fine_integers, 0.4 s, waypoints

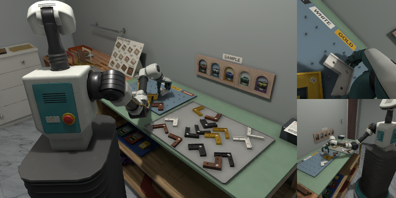R 629 -390 60, 1 -2 -100, 76 -65 2, 69, tips 16 5 125, 24 89 125, 6 89 125, -10 43 56, -22 42 51. Base. Camera -752 -371 754, 88 6 -47, 3 -100 -6
62935,-39038,6047,28321,13082,13,6883,1617,529,12454,2367,8922,12539,580,8902,12512,-980,4293,5611,-2204,4199,5109,0,0,0

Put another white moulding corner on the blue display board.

69346,-29220,6007,24692,19207,173,5397,1763,4328,11852,2249,6967,12429,606,7062,12207,-1001,4232,5597,-2171,4206,5107,14,10,-3
